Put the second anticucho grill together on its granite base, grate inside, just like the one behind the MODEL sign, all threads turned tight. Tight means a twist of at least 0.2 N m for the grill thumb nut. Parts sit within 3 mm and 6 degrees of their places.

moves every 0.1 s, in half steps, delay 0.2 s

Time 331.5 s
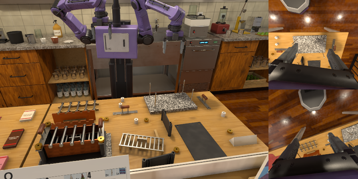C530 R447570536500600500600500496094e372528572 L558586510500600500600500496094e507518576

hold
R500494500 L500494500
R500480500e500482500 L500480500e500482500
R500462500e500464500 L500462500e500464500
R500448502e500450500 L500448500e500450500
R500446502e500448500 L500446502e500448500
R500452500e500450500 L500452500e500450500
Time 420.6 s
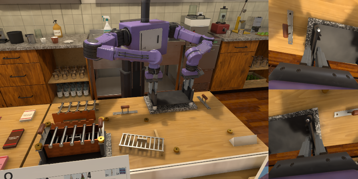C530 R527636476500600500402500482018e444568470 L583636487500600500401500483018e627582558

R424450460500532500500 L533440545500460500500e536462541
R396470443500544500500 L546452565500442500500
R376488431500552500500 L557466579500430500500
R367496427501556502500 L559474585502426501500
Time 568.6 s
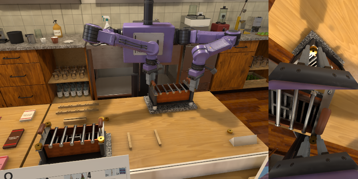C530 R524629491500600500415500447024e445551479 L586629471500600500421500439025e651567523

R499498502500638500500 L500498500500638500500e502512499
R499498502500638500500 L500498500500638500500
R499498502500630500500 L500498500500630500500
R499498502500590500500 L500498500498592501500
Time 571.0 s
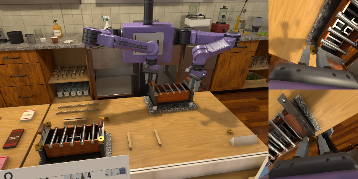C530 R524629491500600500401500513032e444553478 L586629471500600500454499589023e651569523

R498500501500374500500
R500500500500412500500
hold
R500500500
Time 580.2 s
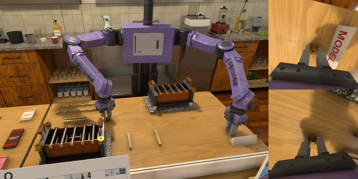C530 R460661439500600500421500438024e410568495 L621661415500600500516500401024e630577493

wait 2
R502488499500496500500 L497488503500496500500
R506476500500490500500 L494474508500492500500
R518460499500474500500 L483456519500476500500
R531452500500458500500 L470446533500460500500
R543452498502440499500 L457442547500442500500
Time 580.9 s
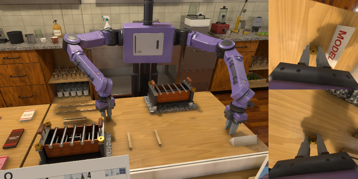C530 R461657439500600500425500434024e410566495 L620657416501600500521500402024e632574495

R549458499502430499500 L450446558500430500500e536458538
R553462497502424499500 L445448563501424502500e534462540
R555464497500422500500 L445450563501424502500e529468536
R555464497500422500500 L445450563501424502500e524470533
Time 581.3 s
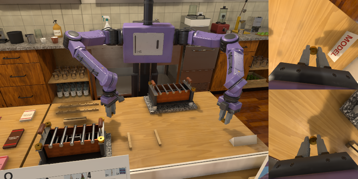C530 R468650439500600500452500412024e412563493 L613648424501600499552499415024e637568499

R556464499499424498500 L443450564502422501500
R555464497499424498500 L443450564502422501500
R555464497499422498500 L443448564502422501500
R555464497500422500500 L443448564502422499500
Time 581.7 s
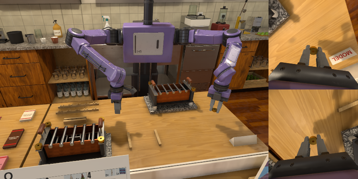C530 R478644439500600500498500400024e418558489 L604639435500600499585499448024e642562506

R555464497500422500500 L443450564500422500500e508468523
R555464497500422500500 L445450563500422500500e505472519
R555464497502422499500 L445450563501422502500e503470518
R556464499502422499500 L445450563502422501500e500468515
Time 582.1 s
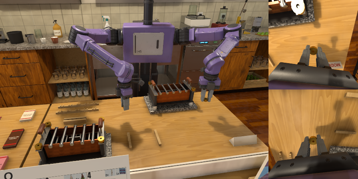C530 R489637438500600500550500414024e426553485 L592629447501600499600499498024e644555511

R555462497500424500500 L443450564502422501500
R553464497500424500500 L443448564501422502500
R553464497500422500500 L443448564500424500500
R554464499500422500500 L445450561500426500500e488456510
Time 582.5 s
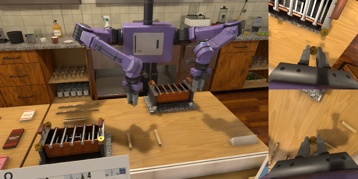C530 R499631437500600500584500446024e433550482 L582620458500600499589500545024e643549514

R555464497499422498500 L450456558502430499500
R553466497499424498500 L461464546501444502500
R549468499500430500500 L472474533501460502500
R541474497500444500500 L484486517501478502500
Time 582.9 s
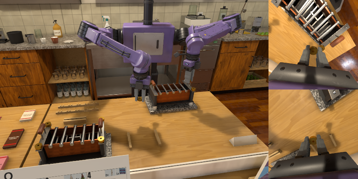C530 R509624437500600500600500492024e440547481 L574612468501600499563500578024e641541515

R529482498500460500500
R514490498
hold
R500498500500498500500
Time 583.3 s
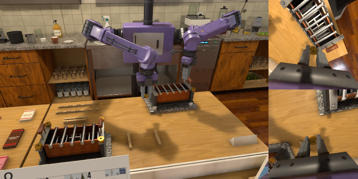C530 R514621437500600500598500520024e445546480 L572610471500600500555500583024e640539516

hold
hold
B499500501
B490500509
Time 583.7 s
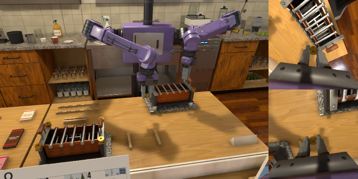C530 R514620437500600500598500521024e445546480 L572610471500600500555500583024e640539516

B475499523
R502496508 L500496508 B461499539
B456498546
L503494514498498500500 B459498543
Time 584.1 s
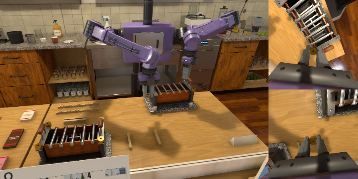C530 R518622442500600501597500524024e447546483 L574611477500600501552499585024e641539523

B470498532
B486499515
hold
R496506488
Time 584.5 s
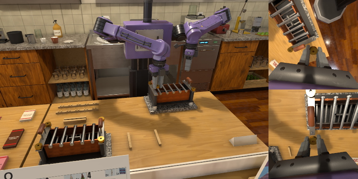C530 R532620461500600499594501534024e456546492 L583610502500600499542501591024e644539554

hold
hold
hold
hold
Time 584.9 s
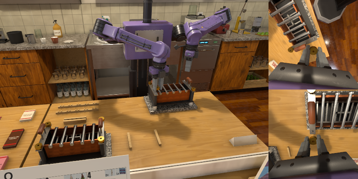C530 R531621459500600500594500534024e456546492 L583610500500600500542500591024e644539555

hold
hold
hold
L498498502500502500500
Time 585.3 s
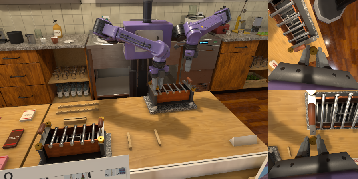C530 R531621458500600500594500534024e456546492 L583610500500600500543500591024e644539555

hold
R500502500 L500504500500500500500 B500500500
R498508502 L500522500500500500500
R497514506 L500540500
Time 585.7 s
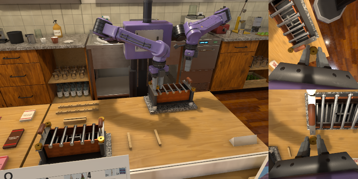C530 R531620459500600500594500534024e456546492 L582610500500600500543500590024e644539555

R495524511 L498552500500502500500
R496530513 L498550500500504500500
R495530509 L498534500
R497526505
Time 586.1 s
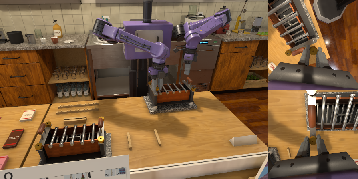C530 R530623460500600500594500534024e456547492 L582617500500600500543500590024e644540553

R498520502
R498516502
R500512502
R500510500
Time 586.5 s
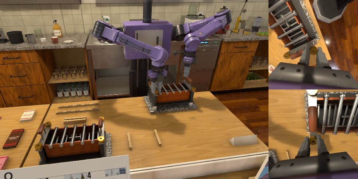C530 R530628461500600500594500534024e455549491 L582620500500600500545500589024e644541551

L500500500
hold
hold
hold
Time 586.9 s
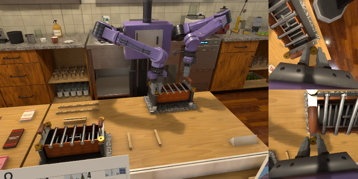C530 R530629461500600500594500534024e456550491 L582620500500600500545500589024e644541551

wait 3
L498506500
L496514503e503510495
L492524503
L492530503
L492530503
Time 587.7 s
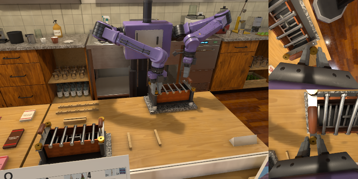C530 R530629461500600500594500534024e455550491 L582622501500600500545500589024e644542551

L496526503
L498520500498500502500
L500516500
L500512500
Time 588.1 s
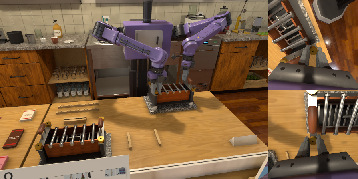C530 R530629461500600500594500534024e455550491 L581627501500600500545500589024e644543549

L500508500
hold
L500504498
hold
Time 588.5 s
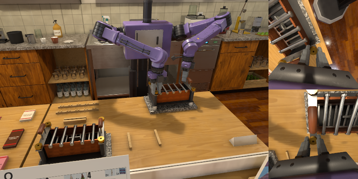C530 R530629461500600500594500534024e455550491 L581629501499600500545500590023e644544548

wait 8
R500504500500508500506 L500504498500510500507
R500504500500548500500 L500504498500550500500e506516499
R500504500500596500500 L500504498500598500500
R500504500500630500500 L500504498500630500500e512534498
R500504500500644500500 L500504498500644500500
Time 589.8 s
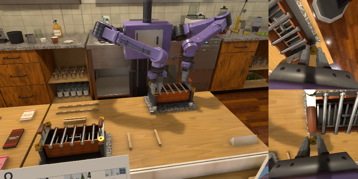C530 R530629461500600500598500519025e455550491 L581629501499600500559500581023e645546548

R500502500500646500500 L500504498500646500500e510534499
R500502500500648500500 L500504498500646500500
R500502500500646500500 L500504498500646500500e510532501
R500502500500646500500 L500504498498648500500
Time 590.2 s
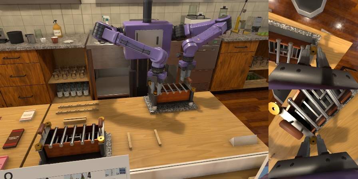C530 R530629461500600500584500446025e455550490 L581629501500600500598500519024e646550548

R500502500500646500500 L500504498498648500500
R500502500498646500500 L500504498500646500500e506526499
R500502500498646500500 L500504500500646498500
R500502500500646500500 L500504498500646500500
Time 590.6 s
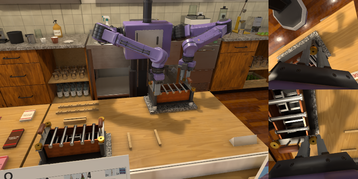C530 R530629461500600500499500400025e454552490 L581629501500600500568500427024e648555548

R500502500500646500500 L500504498500648500500e504524499
R500502500500646500500 L500504498500648500500
R500502500500646500500 L500502498498646500500
R500502500500646500500 L500502498498646500500e505524503
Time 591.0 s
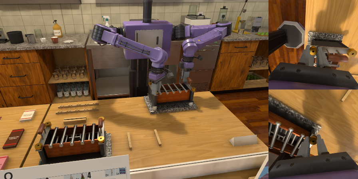C530 R530629461500600500421500439025e454554490 L581629501500600500485500401024e648559548

R500502500500644500500 L500502498500646500500
R500502500500644500500 L500502498500648500500
R500502500500646500500 L500502498498648500500e502520502
R500502500500646500500 L498502498498648500500
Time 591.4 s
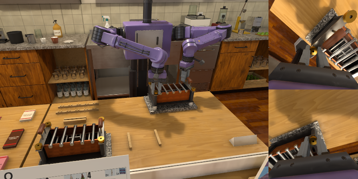C530 R530629461500600500403500523025e453556490 L581629501500600500414500449023e649563549

R500502500500646500500 L498502498500646500500e502526498
R500502500500646500500 L498502498500646500500
R500502500500646500500 L498502498500646500500
R500502500500636500500 L498502498500638500500
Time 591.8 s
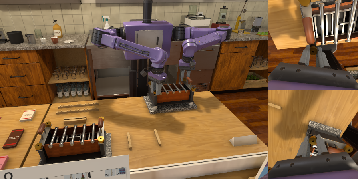C530 R530629461500600500458500591025e452557489 L581629501500600500407500536024e649566549

R500502500500594500500 L498502498500598500500
R500502500500548500500
hold
hold
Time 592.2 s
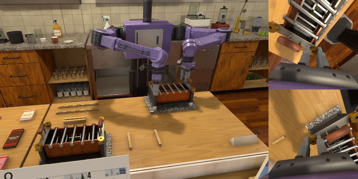C530 R530629461500600500525500597025e452559489 L581629501500600500452500588023e649568549

hold
R500502500500450500510 L498502498500452500510e502502502
R500502500500400500507 L498502498500402500508
R498500500500364500500 L498502498500364500500
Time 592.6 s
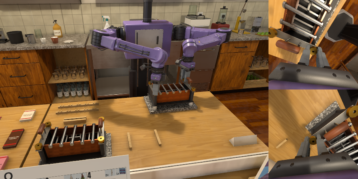C530 R530629461500600500531500595026e452559489 L581629501500600500456500590023e649568549

R498498500500356500500 L500500500498356500500e500484502
R500498500500354500500 L500500502498354500500
R502498500500354500500 L500500502500356500500
R500500500500354500500 L500498500500356500500e500484500
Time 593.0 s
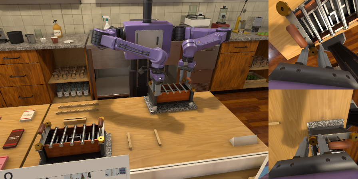C530 R529630461500600500464500593032e452558489 L580629501500600500409500542031e649566548

R500502500500354500500 L500500498500356500500
R498500500500354500500 L500500500500354500500
R498500500500356500500 L500500500500354500500e498484498
R500498500500356500500 L500498500500354500500
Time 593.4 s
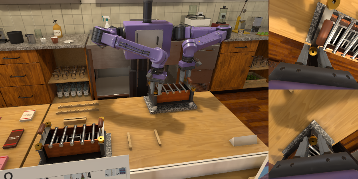C530 R530630461500600500402500518032e453555490 L580629501500600500416500446031e649562548

R500498500500354500500 L500500500500354500500
R500500500500354500500 L500500500500354500500
R500500500500354500500 L500500500500356500500e496482499
R500500500500356500500 L500498500500356500500
